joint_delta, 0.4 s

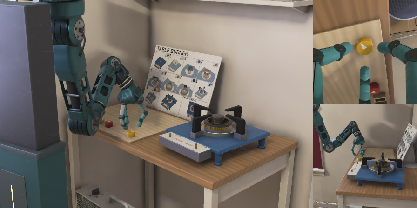R joints -10 9 125 -40 -111 -133, 415 -5 62, 0 0 -100, -52 85 0, 49, tips 0 -33 152, 29 17 152, -28 16 152. Torso joints 715. Base. Camera -923 -949 646, 81 50 -29, 52 -85 0

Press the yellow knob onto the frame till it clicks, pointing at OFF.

R499473458514553547501t500499500i500500500m499501500 B500500500
